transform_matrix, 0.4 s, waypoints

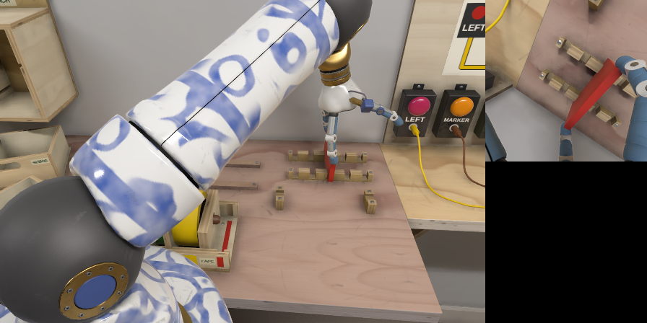R 606 -308 87, 0 -28 -96, -1 96 -28, 142, tips 0 -112 126, 66 37 146, -67 38 146. Base. Camera -113 -163 527, 81 11 -58, 11 -99 -4
matrix: -1.000 -0.007 0.001 0.606 -0.007 0.961 -0.275 -0.308 0.001 -0.275 -0.961 0.087; gripper: 0.142; thumb: 0.000 -0.112 0.126; index: 0.066 0.037 0.146; middle: -0.067 0.038 0.146
base: 0.000 0.000 0.000

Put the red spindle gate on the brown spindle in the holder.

matrix: -1.000 -0.007 0.001 0.602 -0.007 0.962 -0.275 -0.307 0.001 -0.275 -0.962 0.135; index: 0.053 0.035 0.148; middle: -0.053 0.036 0.149
